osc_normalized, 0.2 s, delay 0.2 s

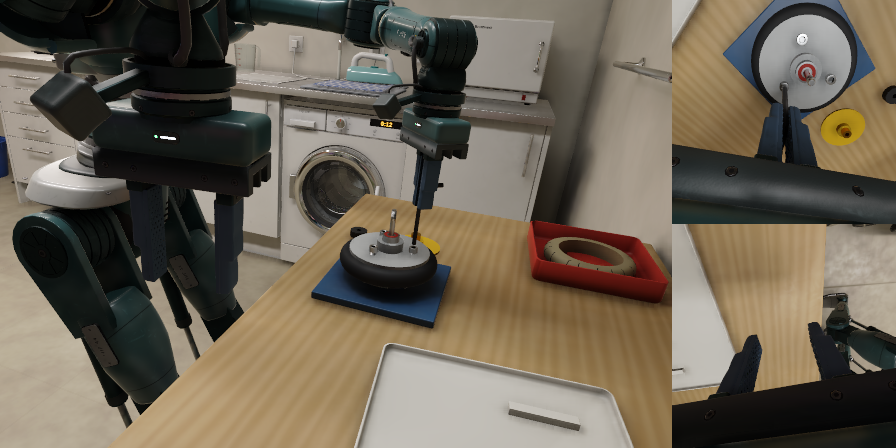R 316 -431 193, -1 -1 -100, -100 0 1, 49. L 491 -71 151, -1 -1 -100, -47 88 0, 5. Base. Camera 477 -728 371, -15 91 -38, 98 19 6

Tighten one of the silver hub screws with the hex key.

[0.000, 0.000, 0.000, 0.000, 0.000, 0.000, 0.11, -0.006, 0.004, -0.001, 0.000, 0.002, 0.469, 1.00, 0.000, 0.000, 0.000]
